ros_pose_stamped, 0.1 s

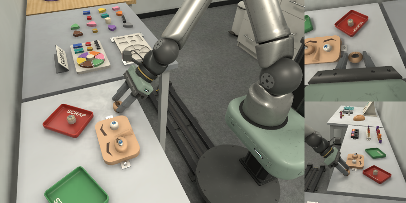R 529 -148 20, 72 0 -70, -1 -100 -1, 47. Camera 619 379 513, -27 -68 -68, -93 37 0
pose: {position: {x: 0.5289, y: -0.1483, z: 0.0201}, orientation: {x: -0.921, y: 0.005, z: -0.390, w: 0.001}}
gripper: {position: 0.0467}

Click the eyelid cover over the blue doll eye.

pose: {position: {x: 0.5293, y: -0.1473, z: 0.0251}, orientation: {x: -0.921, y: 0.005, z: -0.390, w: 0.001}}
gripper: {position: 0.0355}
